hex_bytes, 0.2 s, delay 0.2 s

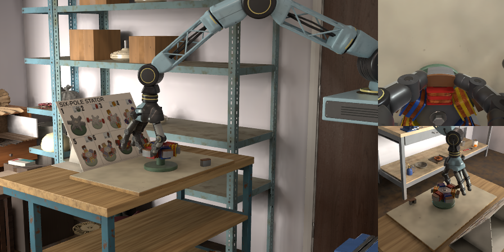R -154 429 1963, -6 100 4, -80 -7 60, 34, tips 0 -30 175, 30 94 176, 0 28 177, -30 99 175. Camera 1385, 0 17 98, 100 0 0

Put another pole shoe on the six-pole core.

7E47FB6FE8017F9855C1A8007EA802800800800800800800800800800
